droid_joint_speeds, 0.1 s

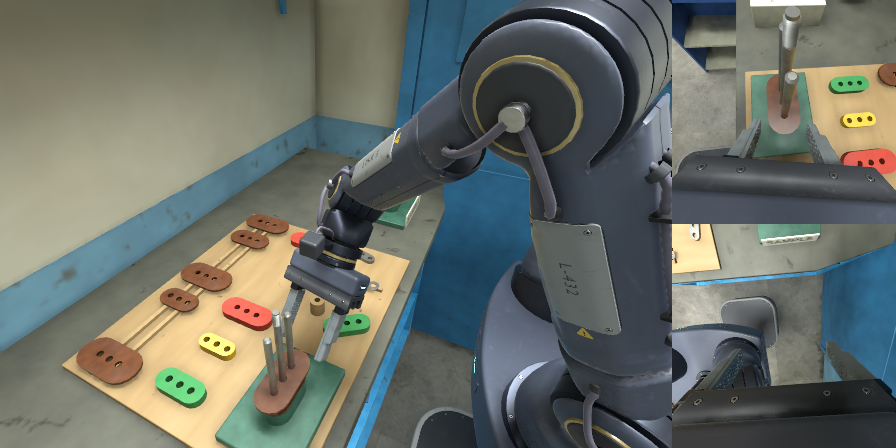R joints -3 -30 -3 113 -22 98 -2, 199 -321 288, 0 0 -100, 0 -100 0, 110. L joints -21 31 1 111 -58 72 -43, 424 220 109, 10 58 -81, 98 -18 0, 60. Torso joints 500. Base. Camera 250 502 534, 34 -76 -56, -91 -42 2

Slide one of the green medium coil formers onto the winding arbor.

[0.00, 0.00, 0.00, 0.00, 0.00, 0.00, 0.00, 0.00, -0.23, 0.08, 0.16, 0.25, -0.21, -0.17, 0.02, 0.55, 0.000, 0.000, 0.000, 0.00]
